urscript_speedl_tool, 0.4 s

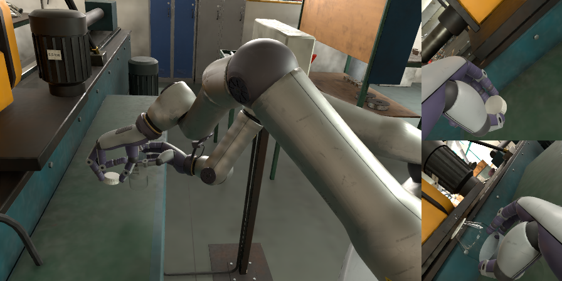R -187 498 854, -95 7 -29, -30 0 96, 49, tips 13 19 136, 25 83 138, 6 85 138, -15 86 134. L -208 441 663, -18 98 -7, 98 18 3, 29, tips 17 -29 137, 25 -75 138, 6 -74 138, -11 -28 71. Camera 629, 3 45 89, 100 -7 0

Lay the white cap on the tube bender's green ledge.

speedl(in_tool([-0.004, 0.234, -0.041, -0.58, -0.01, 0.05]), a=5) # right
rq_move(172) # right
set_thumb([0.005, 0.001, 0.002]) # right
set_index([0.000, 0.000, 0.000]) # right
set_middle([0.000, 0.000, 0.000]) # right
set_ring([0.000, 0.000, 0.000]) # right
speedl(in_tool([-0.021, 0.019, 0.151, -0.10, 0.10, 0.38]), a=5) # left
rq_move(220) # left
set_thumb([0.000, 0.000, 0.000]) # left
set_index([0.000, 0.000, 0.000]) # left
set_middle([0.000, 0.000, 0.000]) # left
set_ring([0.000, 0.000, 0.000]) # left
